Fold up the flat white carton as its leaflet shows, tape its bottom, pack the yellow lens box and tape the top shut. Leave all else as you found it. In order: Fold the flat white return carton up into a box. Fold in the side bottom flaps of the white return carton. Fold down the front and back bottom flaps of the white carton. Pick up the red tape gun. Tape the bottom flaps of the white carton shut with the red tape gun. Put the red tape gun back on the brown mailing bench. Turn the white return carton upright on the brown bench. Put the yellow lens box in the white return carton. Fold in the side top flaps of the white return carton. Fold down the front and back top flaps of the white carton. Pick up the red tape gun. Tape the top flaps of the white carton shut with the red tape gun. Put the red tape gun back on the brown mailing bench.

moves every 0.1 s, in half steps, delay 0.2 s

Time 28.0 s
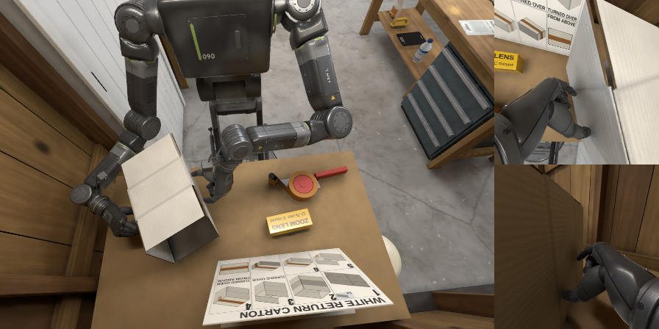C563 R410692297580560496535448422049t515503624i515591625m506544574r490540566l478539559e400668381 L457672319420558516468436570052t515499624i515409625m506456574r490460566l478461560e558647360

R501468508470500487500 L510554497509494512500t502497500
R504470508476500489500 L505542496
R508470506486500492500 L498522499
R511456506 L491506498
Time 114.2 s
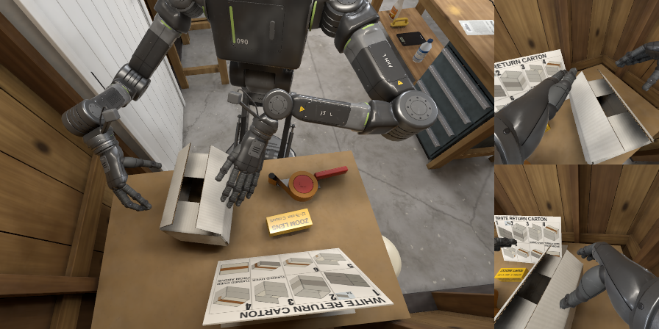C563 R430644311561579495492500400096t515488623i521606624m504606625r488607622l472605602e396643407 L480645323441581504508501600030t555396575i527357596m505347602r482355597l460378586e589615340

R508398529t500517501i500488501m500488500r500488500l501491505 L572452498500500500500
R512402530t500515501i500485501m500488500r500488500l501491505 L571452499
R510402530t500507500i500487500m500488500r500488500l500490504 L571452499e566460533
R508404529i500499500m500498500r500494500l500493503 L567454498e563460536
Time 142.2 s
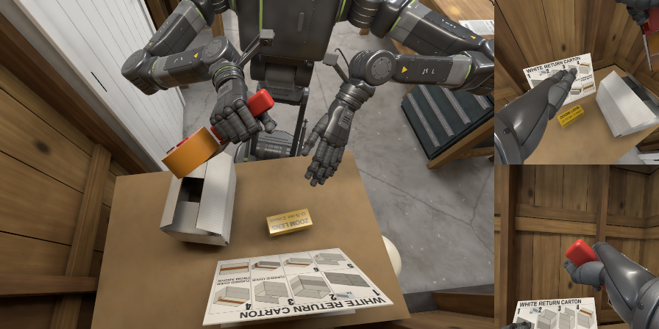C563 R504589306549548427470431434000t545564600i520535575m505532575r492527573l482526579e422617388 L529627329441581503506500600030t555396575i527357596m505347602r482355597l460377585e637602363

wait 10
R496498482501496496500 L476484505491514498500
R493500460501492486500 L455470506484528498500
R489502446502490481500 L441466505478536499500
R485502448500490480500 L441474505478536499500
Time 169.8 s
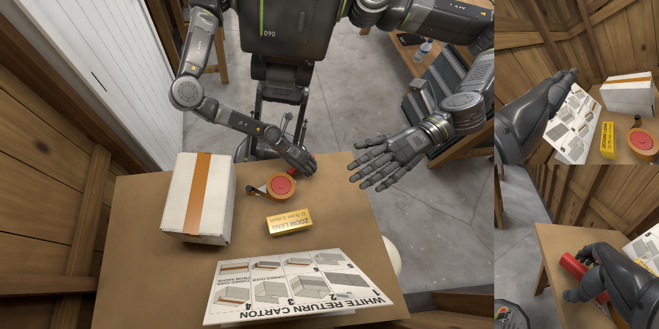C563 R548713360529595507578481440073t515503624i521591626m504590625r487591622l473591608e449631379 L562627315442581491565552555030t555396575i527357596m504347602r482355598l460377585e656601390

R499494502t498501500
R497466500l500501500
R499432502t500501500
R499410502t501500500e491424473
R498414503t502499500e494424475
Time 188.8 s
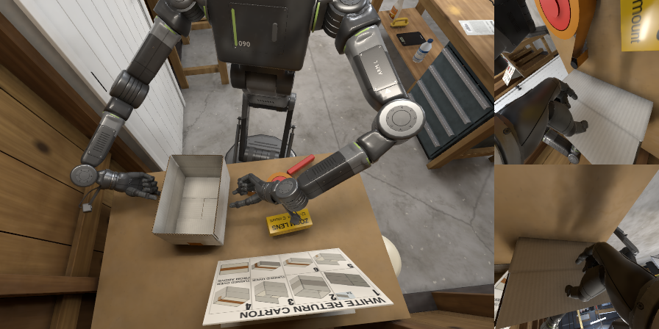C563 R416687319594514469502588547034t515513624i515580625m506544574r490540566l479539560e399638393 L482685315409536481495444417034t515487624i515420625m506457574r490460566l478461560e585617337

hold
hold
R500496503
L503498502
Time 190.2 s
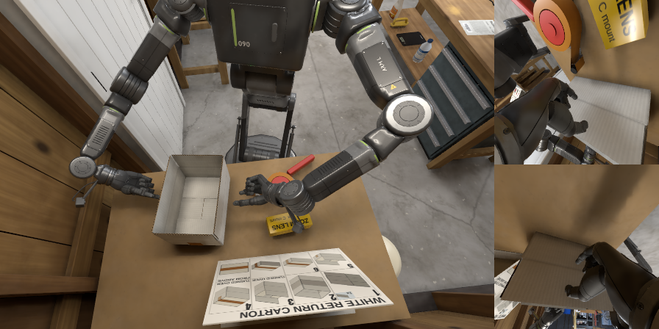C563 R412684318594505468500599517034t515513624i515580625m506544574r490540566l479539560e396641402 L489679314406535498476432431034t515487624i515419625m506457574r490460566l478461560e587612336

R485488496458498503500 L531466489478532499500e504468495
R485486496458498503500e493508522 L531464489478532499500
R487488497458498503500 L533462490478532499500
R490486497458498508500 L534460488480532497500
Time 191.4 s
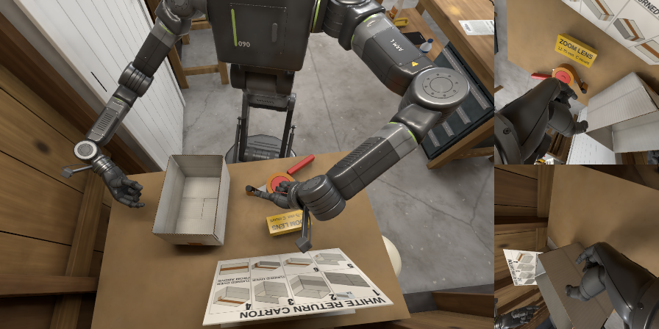C563 R405676315596497471483576437034t515513624i515580625m506544574r490540566l479539560e395650417 L508656306422549539445417493034t515487624i515419625m506457574r490460566l478461560e592595336

R498480499461504518500 L538450486479532494500e505464504
R499478502463504519500 L539456485478532493500e508466506
R499478502464504520500 L535468487478530493500e508472506
R499478502464506520500 L531488489479530491500e508484506
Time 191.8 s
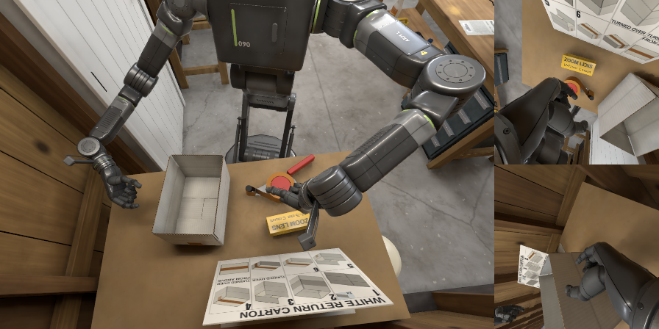C563 R404673315595500470474554420034t515513624i515580625m506544574r490540566l479539560e398653421 L516647303433558546443420518034t515487624i515419625m506457574r490460566l478461560e594588337

R500478500463506522500 L527506491478530493500e503488502
R502478501463506522500 L522528494476530492500e509504505
R503478502465506523500 L518542496474528495500e510512503
R505476504466506524500 L513554500475528496500e510514503
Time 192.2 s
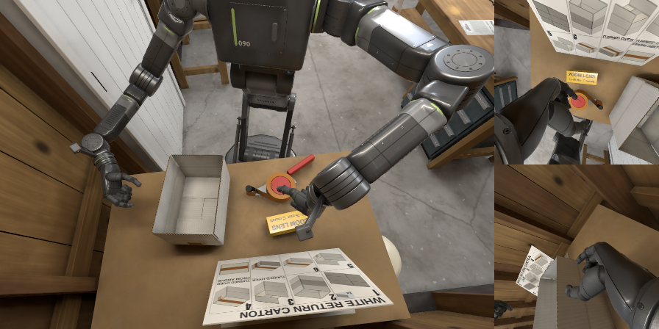C563 R404670314594507465465529411034t515513624i515580625m506544574r490540566l479539560e401657424 L522649301446568549445427541034t515487624i515419625m506457574r490460566l478461560e595586338

R506476505468506526500 L513560500475528496500
R506474505468508526500 L510564500472528496500
R506476505469508527500 L509566502472528496500
R506474505470508530500 L508568503474528498500
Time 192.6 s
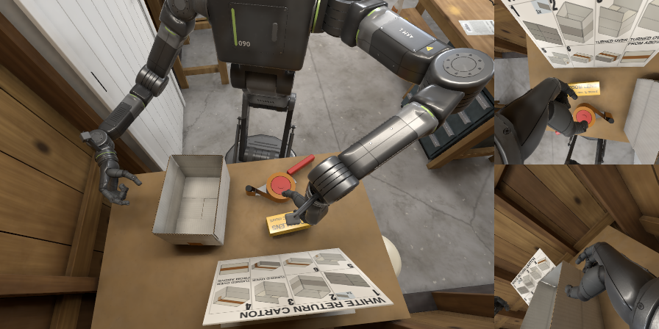C563 R404666315590514459458502409034t515513624i515580625m506544574r490540566l479539560e405660427 L524660300457578546454438563034t515487624i515419625m506457574r490460566l478461560e597589339

R508474506470508530500 L508566503474528498500
R511474506472510529500 L508568503473526499500
R512474507476510532500 L508568503473526499500e509524505
R512472507476510535500 L508570503473528499500e503524502
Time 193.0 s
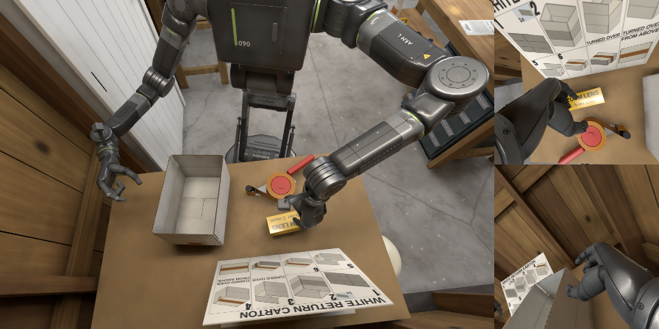C563 R405661315584523450455475414034t515513624i515580625m506544574r490540566l479539560e409664429 L526674300467586539467451581034t515487624i515419625m506457574r490460566l478461560e599594340

R511474506477508533500e513512513 L506564505474526498500
R508482503484506521500e510508507 L505540504483516499500
hold
hold
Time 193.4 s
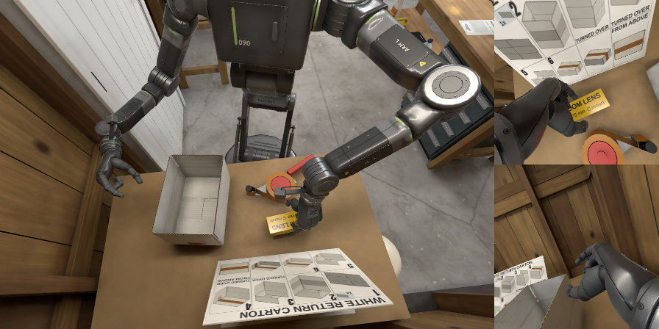C563 R407658315575532441458454422034t515513624i515580625m506544574r490540566l479539560e412666432 L528688301473592530481465592034t515487624i515419625m506457574r490460566l478461560e600600340

hold
L500498503500500500500
hold
hold
Lt500503501i501496501m500500505r500501501
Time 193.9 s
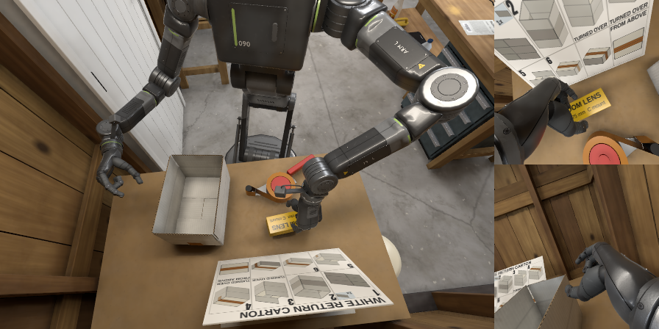C563 R407657315574532441458454422034t515513624i515580625m506544574r490540566l479539560e412666432 L528687300473592529481465592034t515487624i515419625m506457574r490460566l478461560e601599340

Lt500510501i502489501m499497520r500503512l501502505
Lt500519500i505480500m498477542r499492537l501500525
Lt501521498i505480498m498445545r497458554l497477546
Lt501516498i504488499m499447531r498432542l492441540
Li502494499m500462510l492436518
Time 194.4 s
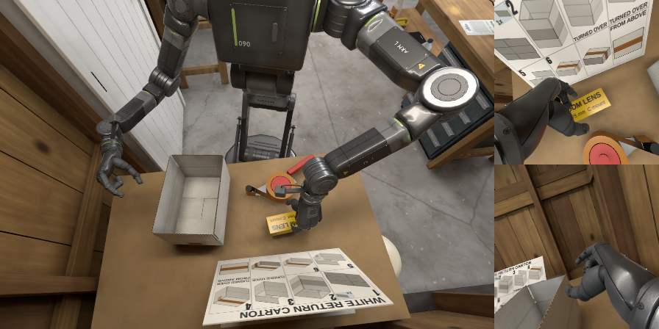C563 R407657315574532441458454422034t515513624i515580625m506544574r490540566l479539560e412666432 L528687300473592529481465592059t515500625i518404626m505448606r489460591l480464575e601599340

Li501498499m500481500r500473502l496460499
Lr500490498l500484494
Ll500494497
L500502500t500498501i500506501m500503500r500499499l500498499
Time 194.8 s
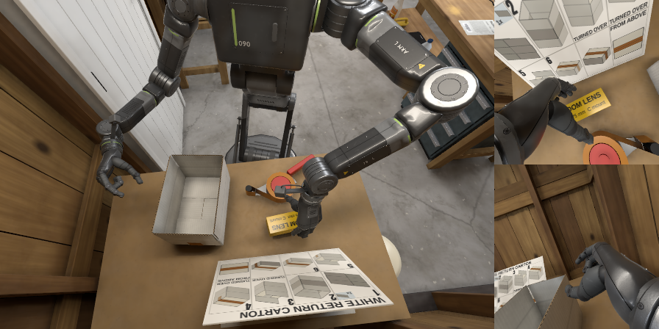C563 R407657315574532441458454422034t515513624i515580625m506544574r490540566l479539560e412666432 L528687300473592529481465592096t515512623i521395624m504397626r488397623l472401605e601599340

L500524500t500496501m500505500r500504500l500502501
L500546503m500505500
L500560503t500494501m500504500r500504500e480530493
L500562503t500491502i500505501m500502500r500503500l500502501e484530495
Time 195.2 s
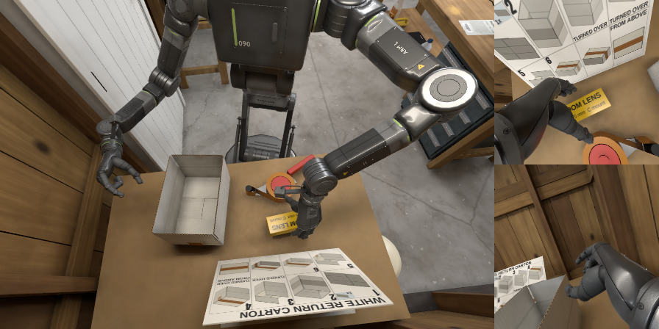C563 R407657315574532441458454422034t515513624i515580625m506544574r490540566l479539560e412666432 L527690300473592529481465592096t515510624i521400625m504398625r488397622l472399604e600602340

L500554503t500498500i500501500m500502500r500501500l500498499e485528496
L503548502t500497501i500503501r500501500l500501501e487528497
L502542501t500489502i500506501m500504500e488522499
L500538503t499501500i500499500m500501500
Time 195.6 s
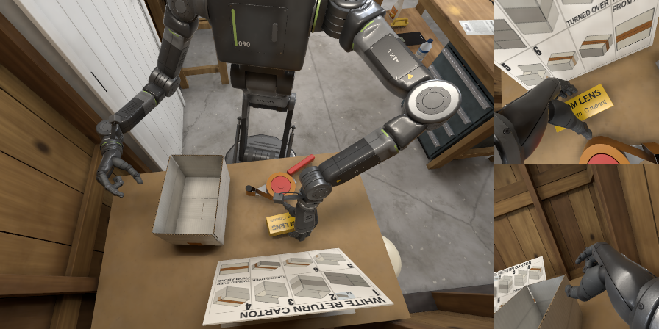C563 R407657315574532441458454422034t515513624i515580625m506544574r490540566l479539560e412666432 L527702300473592529481465592087t516504625i521403626m504401625r488400622l472399604e596608339

L500524503t500497501i500502500m500502500
Lt500509498i500495499m500498500
Lt500504498m500499500
hold
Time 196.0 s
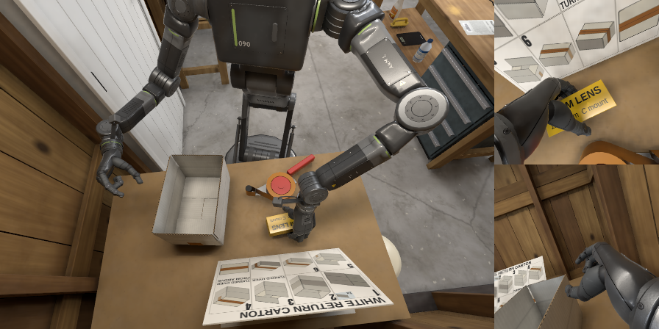C563 R407657315574532441458454422034t515513624i515580625m506544574r490540566l479539560e412666432 L527709301473592529481465592082t515501626i521405626m504403625r488401622l472401605e594611339

hold
Lt500501500i500499500
L500498500
hold
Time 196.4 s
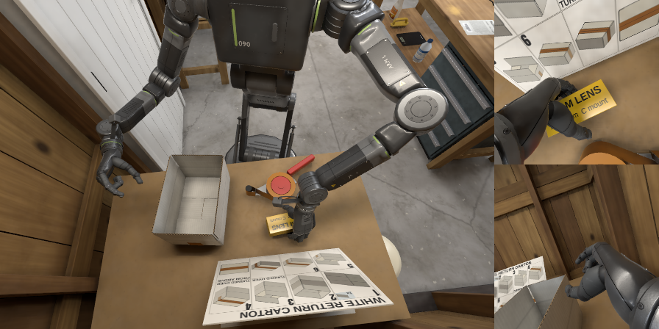C563 R407657315574532441458454422034t515513624i515580625m506544574r490540566l479539560e412666432 L527709301473592529481465592088t515504624i521402625m504402625r488401622l472401605e595611339

L500498500
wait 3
Lt500496500i500505500m500505500r500504500l500502501
hold
Lt500496500m500505500r500504500l500502501
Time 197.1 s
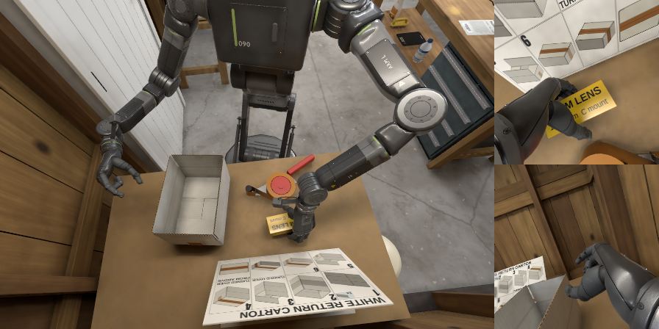C563 R407657315574532441458454422034t515513624i515580625m506544574r490540566l479539560e412666432 L527709300473592529481465592088t515505625i521401625m504402625r488401622l472401605e594611339

Lt500496500i500504500m500505500r500504500l501503501
Lt500496500i500504500m500505500r500504500
Li500505500m500505500r500504500l500503501
Lt500497500i500504500m500505500r500504500l500503502
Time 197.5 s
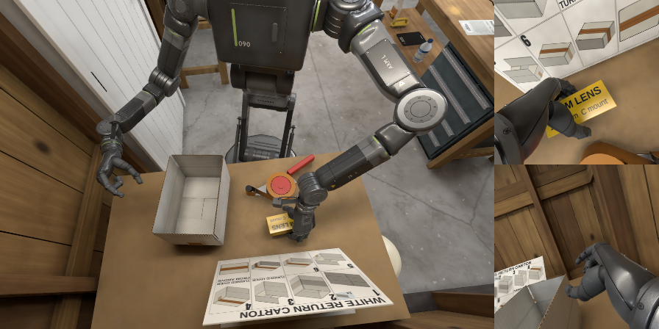C563 R407657315574532441458454422034t515513624i515580625m506544574r490540566l479539560e412666432 L527709300473592529481465592076t515499625i521408626m504409625r488406622l472404607e594611339

Lt500497500i500504500m500505500r500504500l500508502
Lt500497500i500505500m499500500r500504500l500510502
Lt500497500m500499500r500505500l500504501
Lt500497500i501500500r500505500l500500499
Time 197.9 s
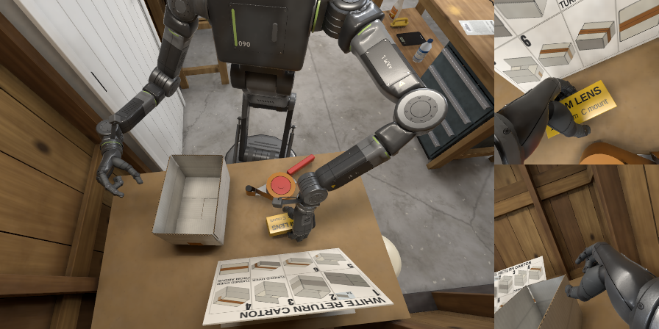C563 R407657315574532441458454422034t515513624i515580625m506544574r490540566l479539560e412666432 L527709300473592529481465592068t515495625i521413625m504412625r488411622l473412609e594611339

Lt500497500i500499500r500505500l499493498
Lt500497500r499500500l499493498
Lt500496500r500499500
Lt500501500
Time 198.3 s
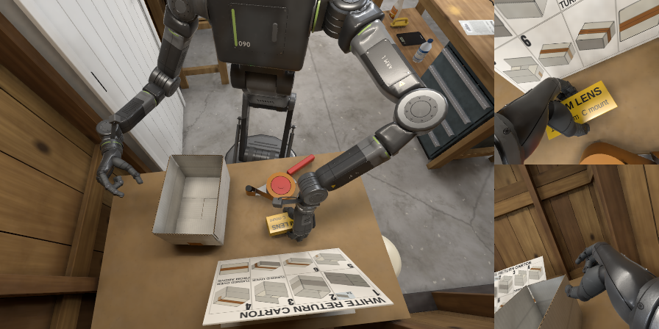C563 R407657315574532441458454422034t515513624i515580625m506544574r490540566l479539560e412666432 L527709300473592529481465592065t515492625i521414625m504411625r488415622l473415610e594611339

Lt500488499i500507500m500504500r500502500
Lt501474496i500514499m500508499r500503500l500499500
Lt502464493i500519498m500510499r500505500
Lt502467493i500519498r500506500
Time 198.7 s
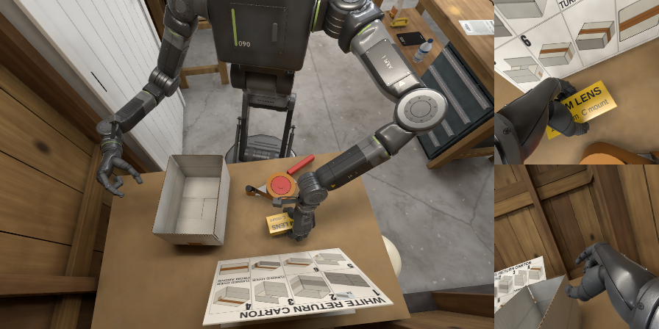C563 R407657315574532441458454422034t515513624i515580625m506544574r490540566l479539560e412666432 L527709300473592529481465592059t515489624i521415625m504413625r488414622l473412610e594611339

Lt502466492i499523497m500512498
Lm500513498
hold
Lm500512498
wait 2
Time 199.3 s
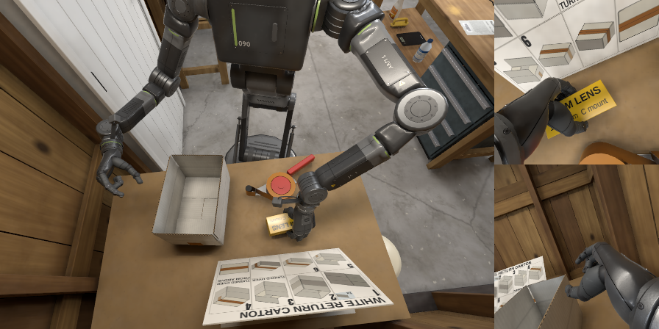C563 R407657315574532441458454422034t515513624i515580625m506544574r490540566l479539560e412666432 L527708300473592529481466592056t515486624i520416625m504414625r487414622l473411609e594611339

hold
L502466501
L502432501
L498406499r501506499e525448504
L499408502e524450505
L500434503e515464504
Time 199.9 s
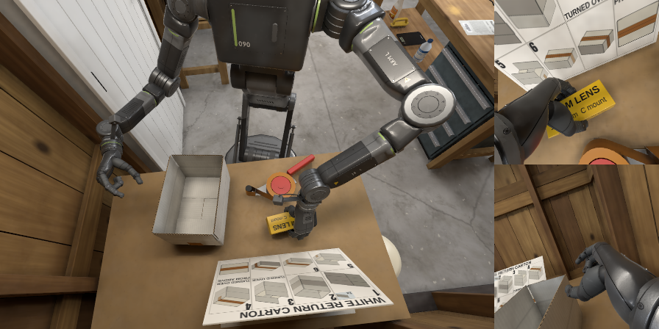C563 R407657315574532441458454422034t515513624i515580625m506544574r490540566l479539560e412666432 L527699300473592529481465592054t515485624i520417625m504416625r487416622l473411609e598606339

Le504484501
L500492500t502467492r500506500
R502498501
hold
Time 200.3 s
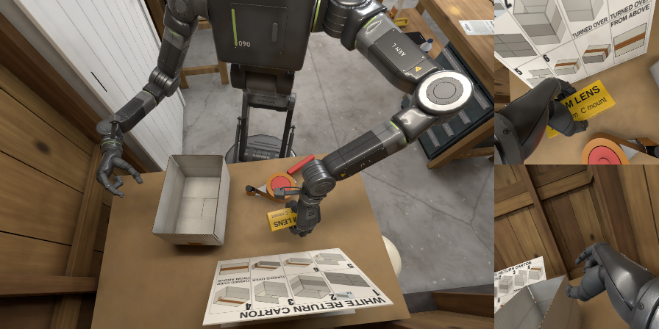C563 R407657315574532441458454422034t515513624i515580625m506544574r490540566l479539560e412666432 L527691300473592529481465592054t515485624i520417626m504416625r488416622l473411609e599601340

hold
R505502481499504514500 L476460499492498514500
R508508456498508526500 L452426496486498527500
R512508441499510534500 L440402502478496531500
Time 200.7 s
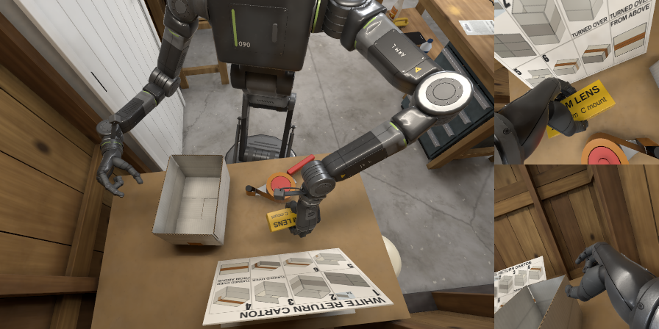C563 R407658314573534440458453422034t515513624i515580625m506544574r490540566l479539560e412666431 L526689300471591528482466592054t516485624i520417625m504416625r487416622l473411609e600601340

R513508444502510537500 L445402513476494522500e512482507
R513504450508508536500 L446398531470490510500e497474498
R513502457512506534500e483484482 L443398545470488497500e474468485
R513498467518504532500e461470475 L438406558474490485500e439462468
